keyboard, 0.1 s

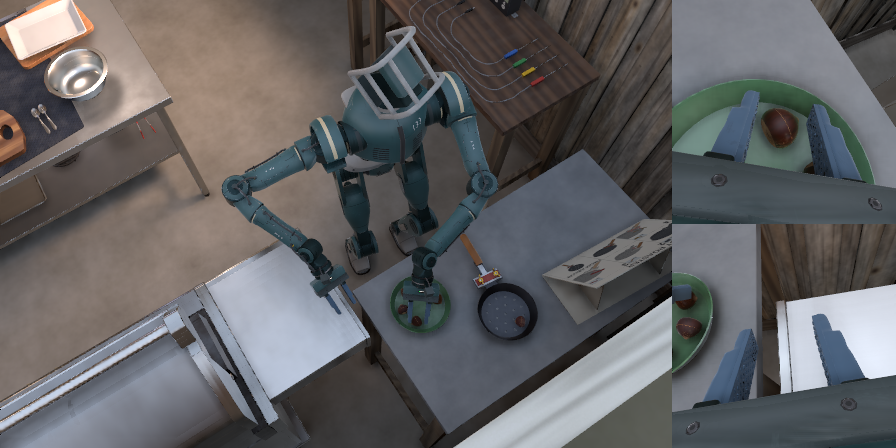R -80 1831 555, 48 58 -66, -81 1 -59, 46. L 150 1904 527, -9 67 -73, -99 -1 12, 41. Base. Camera 2849, -5 91 41, 100 6 0

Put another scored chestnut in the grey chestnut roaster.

L> f5
